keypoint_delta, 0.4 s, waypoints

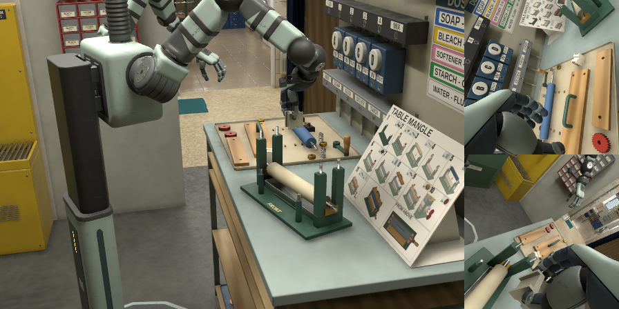R 146 478 1470, 0 100 1, -37 0 93, 24, tips 12 20 104, 18 57 105, 4 57 105, -10 56 102. L -87 495 1973, 15 97 19, -90 5 43, 40, tips 12 -13 104, 18 -66 106, 4 -65 105, -11 -66 102. Base. Camera 1605, -1 38 93, 100 3 0

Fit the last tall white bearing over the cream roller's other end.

R500500500495500513506500485t501521494i499490497m500493498r500496499 L500500499496500503504499499t500499500i500500500m500500500r500500500 B478408500
